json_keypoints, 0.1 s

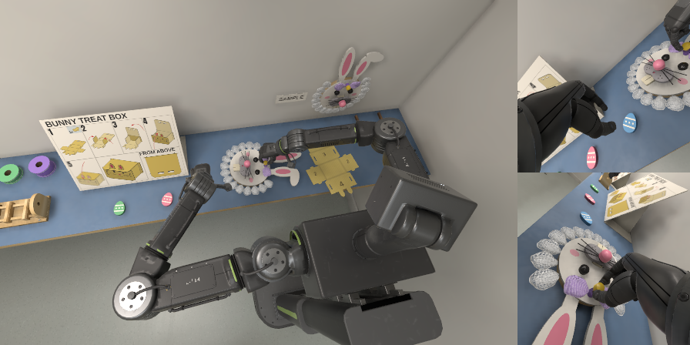R 469 110 53, 0 0 -100, 33 94 -1, 4, tips 14 28 104, 13 52 106, 6 37 53, -9 36 47, -18 35 42. L 388 348 151, 0 0 -100, -100 0 0, 13, tips 13 -21 104, 13 -57 105, 6 -37 62, -9 -33 55, -18 -33 50. Base. Camera 20 296 1019, 39 -14 -91, -20 -98 7
{"right": {"points": [469.2, 110.9, 173.2, 464.7, 98.8, 53.3, 472.8, 121.8, 53.1], "thumb": [14.1, 27.6, 104.4], "index": [12.8, 51.7, 105.5], "middle": [5.8, 37.4, 52.9], "ring": [-8.9, 36.1, 46.7], "little": [-18.4, 35.2, 42.4]}, "left": {"points": [388.9, 347.7, 270.6, 371.8, 347.6, 150.7, 405.2, 347.7, 150.6], "thumb": [12.8, -21.1, 104.4], "index": [13.1, -57.5, 105.1], "middle": [5.6, -36.7, 61.9], "ring": [-8.6, -33.4, 55.5], "little": [-18.1, -33.1, 50.2]}, "base": [0.0, 0.0, 0.000]}

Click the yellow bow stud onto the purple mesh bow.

{"right": {"points": [468.9, 110.6, 173.5, 465.2, 100.5, 53.5, 471.8, 119.4, 53.4], "thumb": [14.9, 37.8, 101.3], "index": [15.0, 41.5, 101.6], "middle": [5.8, 37.5, 52.9], "ring": [-8.7, 35.8, 46.9], "little": [-17.9, 34.8, 42.8]}, "left": {"points": [389.4, 346.8, 270.7, 372.2, 346.7, 150.8, 405.6, 346.8, 150.6], "thumb": [12.7, -20.5, 104.4], "index": [12.9, -57.9, 105.1], "middle": [5.6, -36.4, 61.3], "ring": [-8.6, -33.5, 55.0], "little": [-17.9, -33.1, 50.3]}, "base": [0.0, -0.2, 0.000]}
